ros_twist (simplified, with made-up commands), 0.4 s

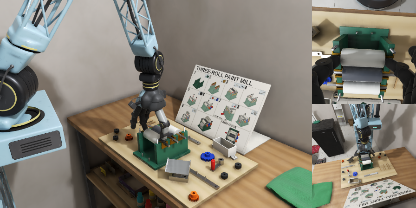R 518 0 137, -1 0 -100, -20 98 0, 91, tips 0 -60 176, 30 95 176, 0 54 178, -30 99 175. Base. Camera 84 -971 720, 39 83 -41, 89 -45 -6

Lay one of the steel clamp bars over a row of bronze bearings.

twist: {linear: {x: 0.001, y: 0.001, z: 0.035}, angular: {x: 0.00, y: 0.00, z: 0.00}}
gripper: {position: 0.102}
thumb: {thumb_x: 0.000, thumb_y: -0.015, thumb_z: -0.003}
index: {index_x: 0.000, index_y: 0.041, index_z: -0.022}
middle: {middle_x: 0.000, middle_y: 0.012, middle_z: 0.000}
ring: {ring_x: 0.000, ring_y: 0.034, ring_z: -0.022}
cmd_vel: {linear: {x: 0.000, y: 0.000}, angular: {z: 0.000}}
